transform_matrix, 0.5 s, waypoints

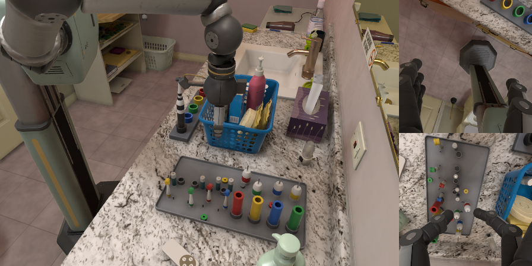R 515 -359 228, 0 3 -100, 14 99 3, 31, tips 0 -28 144, 23 102 129, 0 20 145, -23 102 129. L 302 205 344, 0 0 -100, 0 -100 0, 126, tips 0 76 145, 23 -74 147, 0 -74 147, -23 -74 147. Base. Camera 432 -914 670, 5 76 -64, 100 -6 0
right matrix: -0.990 0.138 0.000 0.515 0.138 0.990 0.029 -0.359 0.004 0.028 -1.000 0.228; gripper: 0.031; thumb: 0.000 -0.028 0.144; index: 0.023 0.102 0.129; middle: 0.000 0.020 0.145; ring: -0.023 0.102 0.129
left matrix: 1.000 0.001 -0.003 0.302 0.001 -1.000 0.000 0.205 -0.003 0.000 -1.000 0.344; gripper: 0.126; thumb: 0.000 0.076 0.145; index: 0.023 -0.074 0.147; middle: 0.000 -0.074 0.147; ring: -0.023 -0.074 0.147
base: 0.000 0.000 0.000

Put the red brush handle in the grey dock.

right matrix: -0.976 0.219 0.000 0.556 0.219 0.975 0.038 -0.474 0.008 0.037 -0.999 0.121; gripper: 0.037; thumb: 0.000 -0.029 0.144; index: 0.023 0.103 0.129; middle: 0.000 0.027 0.146; ring: -0.023 0.103 0.129
left matrix: 1.000 0.000 -0.001 0.302 0.000 -1.000 0.000 0.204 -0.001 0.000 -1.000 0.345
